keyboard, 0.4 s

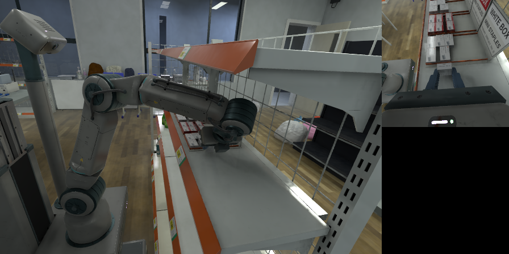R 82 286 545, -15 70 70, 98 0 22, 30. Base. Camera 1280, 2 38 93, 100 -5 0

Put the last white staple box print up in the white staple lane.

> f9 x10
